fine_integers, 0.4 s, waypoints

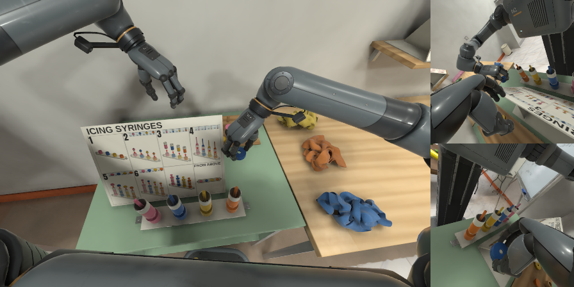R 420 -58 190, 1 0 -100, -57 82 -1, 35, tips 17 21 123, 26 72 125, 6 73 124, -14 42 57. L 501 170 321, 0 -1 -100, 34 94 -1, 52, tips 16 -13 123, 27 -81 125, 6 -81 125, -13 -40 67. Base. Camera 125 4 604, 61 3 -79, 5 -100 0
42023,-5838,19004,-9341,29952,-70,3531,1664,2075,12322,2584,7235,12454,560,7276,12407,-1350,4237,5702,50079,17007,32087,5358,30954,-134,5197,1646,-1281,12337,2669,-8124,12455,560,-8132,12474,-1312,-4041,6653,0,0,0

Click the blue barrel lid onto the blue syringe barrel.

33808,1878,21478,-10708,29540,21,2066,1870,3914,11871,2490,6281,12313,560,6421,12176,-1334,4200,5731,56668,23869,26109,3582,31191,49,5212,1657,-1277,12337,2686,-8179,12421,560,-8198,12452,-1316,-4046,6674,0,0,-5
